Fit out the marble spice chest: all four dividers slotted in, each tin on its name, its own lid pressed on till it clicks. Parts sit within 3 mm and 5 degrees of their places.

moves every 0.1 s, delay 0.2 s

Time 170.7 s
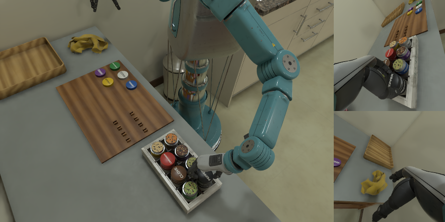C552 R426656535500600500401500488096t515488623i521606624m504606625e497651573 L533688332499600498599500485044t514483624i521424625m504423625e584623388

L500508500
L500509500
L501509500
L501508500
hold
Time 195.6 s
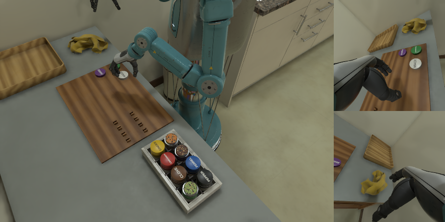C552 R426656535500600500401500488096t515488623i521606624m504606625e497651573 L455679447501600500599499485058t515490624i521417625m504417625e538656411

L484525541e479502514
L486532534e480500505
L492532521e489499501
L496528510e495499496
L499517503e498499495
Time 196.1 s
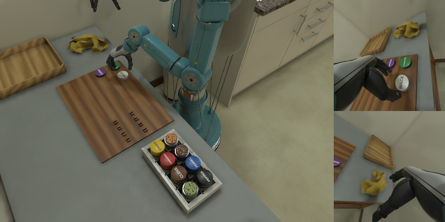C552 R426656535500600500401500488096t515488623i521606624m504606625e497651573 L448693467501600499599499485058t515490624i521417625m504417625e528658419

hold
hold
hold
L501504500
L501509500
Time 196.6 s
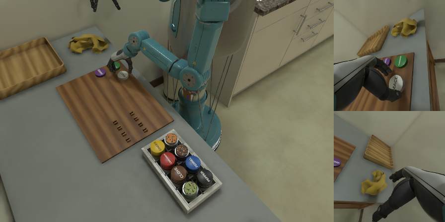C552 R426656535500600500401500488096t515488623i521606624m504606625e497651573 L447697468500600500599500485058t515490624i521417625m504417625e527657418

L500511500
L500510500
L500509500
L500506500
hold
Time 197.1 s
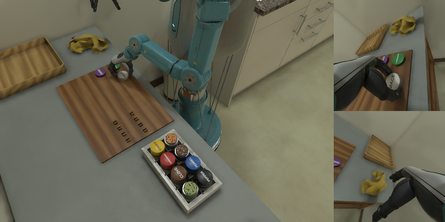C552 R426656535500600500401500488096t515488623i521606624m504606625e497651573 L448702468500600500599500485058t515490624i521417625m504417625e528658418

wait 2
Lt500495500i500506500m500505500
hold
Lt500495500m500505500
Lt500496500i500505500m500505500
Lt500501500i500505500
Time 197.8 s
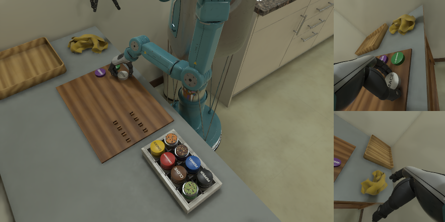C552 R426656535500600500401500488096t515488623i521606624m504606625e497651573 L448703468500600500599500485050t515486624i521422625m504421625e529658418

Lt499500500i500499500m500499500
Lt500492499i500502500m500501500
Lt501483498i499506499m500503499
Lt501481497i499511498m500506498
Li499512498m500507498
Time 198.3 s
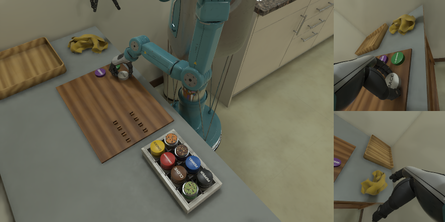C552 R426656535500600500401500488096t515488623i521606624m504606625e497651573 L448703468500600500599500485046t515484624i521423625m504422625e529658418

Lt501482497i500514498m500509498
Li500513498m500508499
hold
hold
L502486496
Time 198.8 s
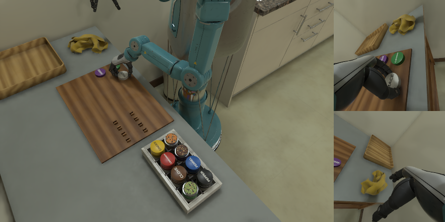C552 R426656535500600500401500488096t515488623i521606624m504606625e497651573 L448703468500600500599500485044t515484624i521425625m504424625e529658418

L506472490
L513468478
L520471466
L524477458
L526484455
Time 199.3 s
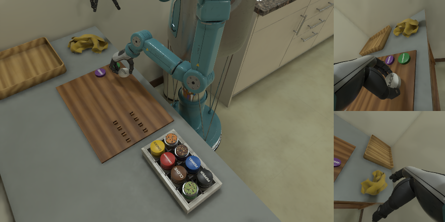C552 R426656536500600500401500488096t515488623i521606624m504606625e497651573 L453690459500600500599500485044t515484624i521425625m504424625e533656410

L526490453e529477453
L526493453500500500500e530471452
L526495452
L527497452
L527498453
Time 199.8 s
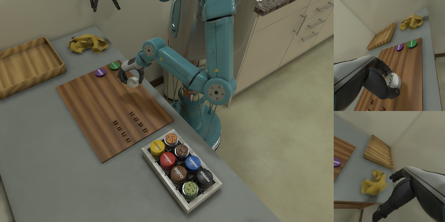C552 R426656535500600500401500488096t515488623i521606624m504606625e497651573 L467684433500600500599500485044t515484624i521425625m504424625e549642385

L527500453
L527500453
L528501454e528446481
L528501454e533457495
L529501453e534465504
